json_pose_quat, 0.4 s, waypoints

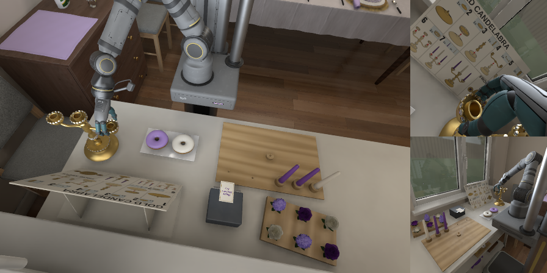R 418 -251 974, -2 -4 -100, 100 -9 -2, 49, tips 13 6 105, 17 67 106, 3 68 105. Base. Camera 775 108 1597, -52 -3 -86, -15 99 5
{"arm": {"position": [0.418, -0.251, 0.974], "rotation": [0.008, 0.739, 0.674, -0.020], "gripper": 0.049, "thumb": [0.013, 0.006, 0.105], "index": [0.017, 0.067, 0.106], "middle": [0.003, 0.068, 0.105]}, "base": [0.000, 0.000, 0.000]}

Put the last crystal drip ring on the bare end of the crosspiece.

{"arm": {"position": [0.418, -0.252, 0.970], "gripper": 0.034, "thumb": [0.012, 0.017, 0.104], "index": [0.017, 0.061, 0.104], "middle": [0.004, 0.064, 0.104]}}
